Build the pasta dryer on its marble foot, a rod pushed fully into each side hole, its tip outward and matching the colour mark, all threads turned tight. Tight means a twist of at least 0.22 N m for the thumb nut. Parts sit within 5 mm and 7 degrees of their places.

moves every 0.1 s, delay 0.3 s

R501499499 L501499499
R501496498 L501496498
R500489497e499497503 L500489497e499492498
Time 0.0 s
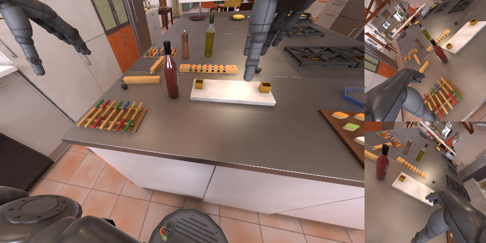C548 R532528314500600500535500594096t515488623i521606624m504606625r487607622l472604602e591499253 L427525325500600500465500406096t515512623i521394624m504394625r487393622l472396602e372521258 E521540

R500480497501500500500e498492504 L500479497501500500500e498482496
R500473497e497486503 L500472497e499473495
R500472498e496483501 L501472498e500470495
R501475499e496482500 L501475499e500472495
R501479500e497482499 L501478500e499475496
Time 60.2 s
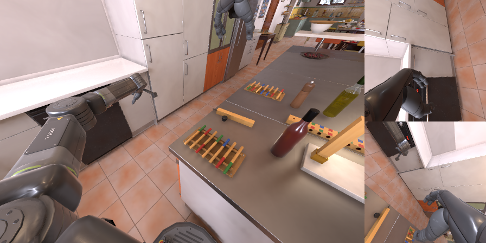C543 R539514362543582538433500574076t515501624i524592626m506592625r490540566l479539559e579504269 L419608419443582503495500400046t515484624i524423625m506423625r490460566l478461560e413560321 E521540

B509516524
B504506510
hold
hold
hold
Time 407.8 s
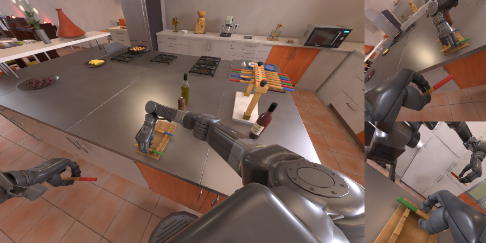C545 R453644340493598482465481408020t515529625i524564626m506565626r490540564l478539558e523588330 L399616290500600500497500400007t515464624i524442625m506442625r490457555l478458551e368550195 E472545

Rt500502499i500498499m500498499
Rt501507498i499497499m500497498l501501499
R502500500t501512496i498496498m500496497r500500497l501501498
Rt502515495i498494498m499494497l501500497
Rr500500497l500500497
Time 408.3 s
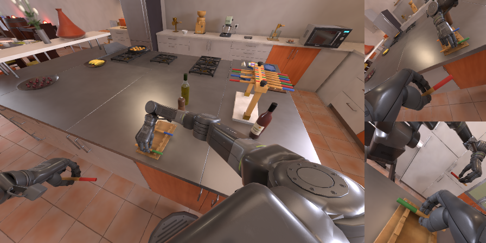C545 R453644340493598482465481408009t515533625i524557625m506558626r490540566l478539560e523588330 L399616290500600500497500400007t515464624i524442625m506442625r490457555l478458551e368550195 E472545

R501499499i499493498r500500497
Rl500500498
Rt501513496r499500497l501501498
hold
R501498499r500501497l500501498
R501494499
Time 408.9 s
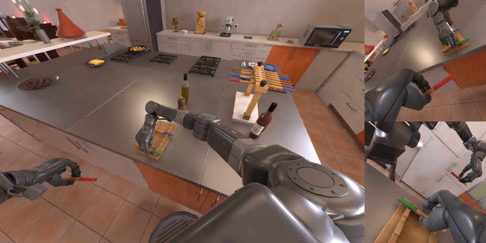C545 R453644340493598482465481408007t515536624i524558626m506558625r491540561l479539555e523588330 L399616290500600500497500400007t515464624i524442625m506442625r490457555l478458551e368550195 E472545

R502487500r500501498l500500498
R505477502500502500500e512491508
R509468504501506500500e523489512
R518462509503515499500r500501499l500501499e542489514
R528459514504523499500
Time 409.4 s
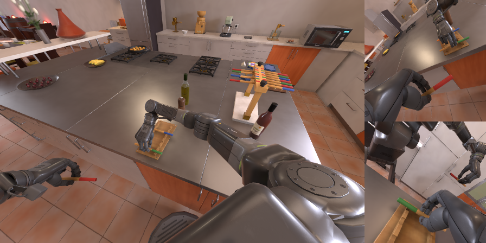C545 R453641340493598482465481408007t514535624i523557626m506558625r490541557l479541552e524588330 L399616290500600500497500400007t515464624i524442625m506442625r490457555l478458551e368550195 E472545

R537461518505530498500
R542464521505534498500
R546472523505536498500
R549480525505536499500e570485490
R551490527502536501500e567486484
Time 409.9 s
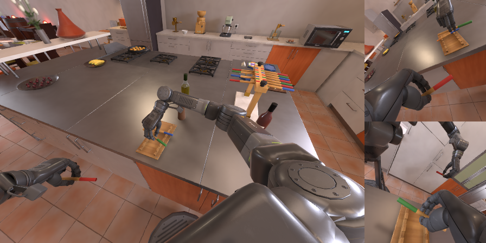C545 R465623347491599492434488425007t514535624i523557626m506558625r490542556l478541551e547582336 L399616290500600500497500400007t515464624i524442625m506442625r490457555l478458551e368550195 E472545

R553496529499536503500
R555499531498537505500
R555499530498536506500
R553499528497534506500
R548500526497531505500
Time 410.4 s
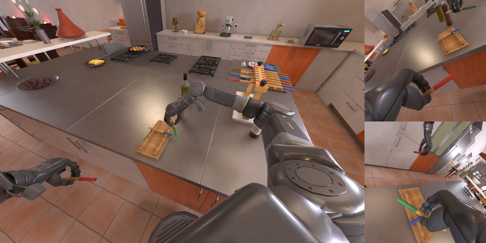C545 R493616363488599503402488485007t514535624i523557626m506558625r490542556l478541551e587574328 L398616290500600500497500400007t515464624i524442625m506442625r490457555l478458551e367550195 E472545

R535500519498524504500
R522499512499515502500
R510499505500507501500
hold
hold
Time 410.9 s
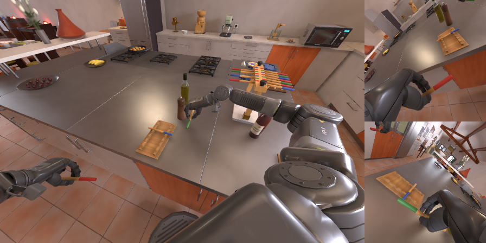C545 R512616375482598506407481531007t514535624i523557626m506558625r490542556l478541551e602569318 L398616291500600500497500400007t515464624i524442625m506442625r490457555l478458551e367550196 E472545

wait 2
R500499500
B497497500
B488488500
B478478501
B473473501
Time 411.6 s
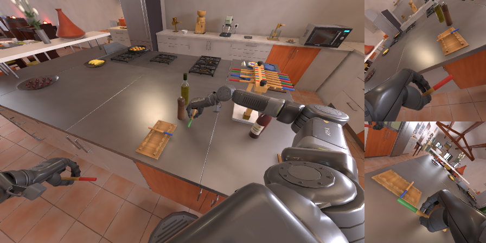C545 R514616376482598507408480534007t514535624i523557626m506558625r490542556l478541551e604568316 L398616290500600500497500400007t515464624i524442625m506442625r490457555l478458551e367550195 E472545

B475476501
B485486500
hold
hold
hold
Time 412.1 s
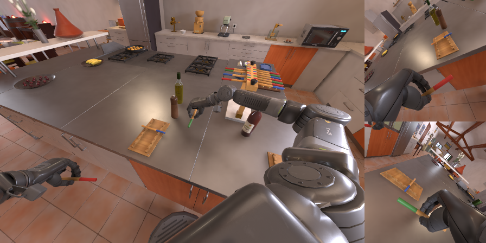C545 R514615375481598507408480534007t514535624i523557626m506558625r490542556l478541551e603567316 L399615290499600500497500400007t515464624i524442625m506442625r490457555l478458551e366550196 E472545

hold
hold
hold
hold
hold
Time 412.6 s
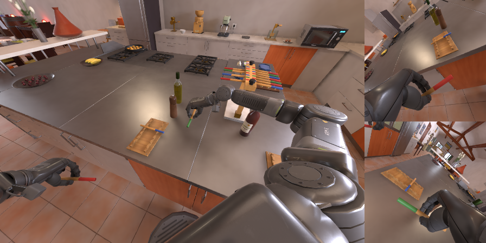C545 R514616375482598507408481534007t514535624i523557626m506558625r490542556l478541551e606568316 L399617290501600500497500400007t515464624i524442625m506442625r490457555l478458551e369550195 E472545

Rm500495498r499501499
hold
hold
R503493501499502500500
R506484505499506499500
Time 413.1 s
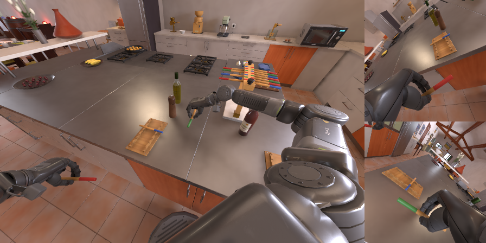C545 R514616376482598507408480534007t514535624i523557626m506558625r490543556l478541551e604568316 L398616291500600500497500400007t515464624i524442625m506442625r490457555l478458551e367550195 E472545

R511468512497511498500
R516453518495517497500
R520442523494521496500
R522438524493523495500
R522437524493523495500
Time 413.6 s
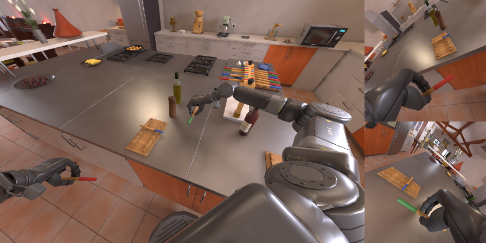C545 R516610378483598506411482541007t514535624i524557626m506558625r490543556l478542551e604566316 L398616290500600500497500400007t515464624i524442625m506442625r490457555l478458551e367550195 E472545

R522436525493524495500
R522438526493523495500
R523441527494523495500e472479523
R528454531496523496500e477478518
R535469538501524497500
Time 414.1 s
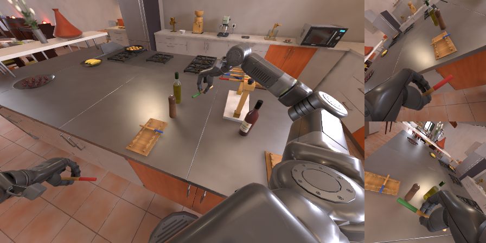C545 R527580390492600499433495574007t514535624i524557626m506558625r490543556l478542551e599560322 L398616290500600500497500400007t515464624i524442625m506442625r490457555l478458551e367550195 E472545

R542485543504524497500
R546494548506524497500
R547498550507523497500
R547500551508523497500
R546503549508524497500
